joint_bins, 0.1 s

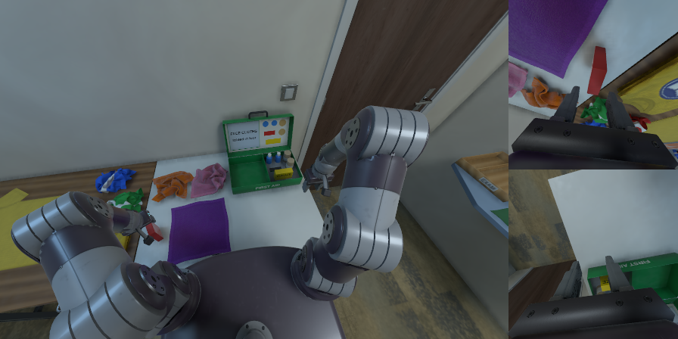R joints 23 7 29 112 4 27 -27, 366 -311 219, 8 0 -100, 0 100 0, 45. L joints 39 -12 83 84 54 5 -63, 349 405 130, 34 19 -92, -49 87 0, 50. Torso joints 728. Base. Head -9 52. Camera 16 -11 837, 61 -9 -78, -15 -99 0

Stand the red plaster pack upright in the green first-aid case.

128 128 128 128 128 128 128 123 128 127 133 124 129 128 127 135 128 128 128 128 128 128
